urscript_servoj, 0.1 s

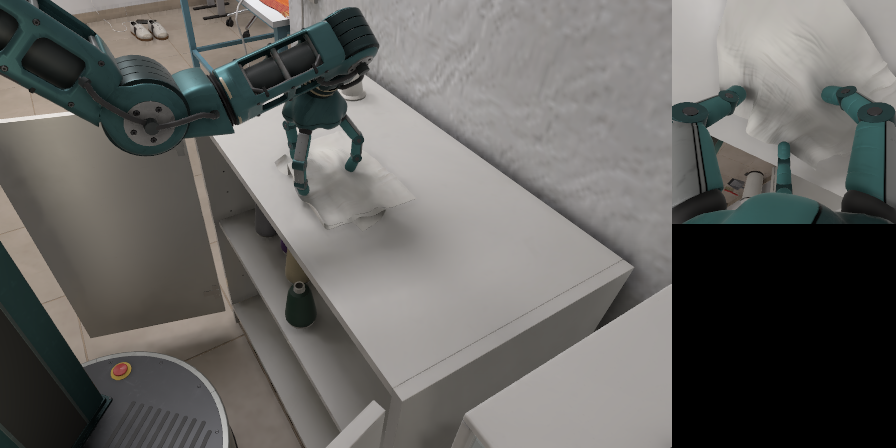R joints -43 33 70 41 -109 89, 373 363 820, 1 -1 -100, 83 -56 1, 98, tips 0 -57 153, 49 28 152, -49 28 153. Torso joints 658. Camera 570 -262 1287, -19 72 -67, 97 26 1
servoj([-0.7508, 0.5776, 1.2260, 0.7083, -1.8966, 1.5522])
rq_move(87)
set_thumb([0.000, -0.057, 0.153])
set_index([0.049, 0.028, 0.152])
set_middle([-0.049, 0.028, 0.153])
set_torso([0.658])

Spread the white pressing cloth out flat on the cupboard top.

servoj([-0.7500, 0.5807, 1.1794, 0.6982, -1.8638, 1.5221])
rq_move(86)
set_index([0.049, 0.029, 0.152])
set_middle([-0.049, 0.029, 0.153])
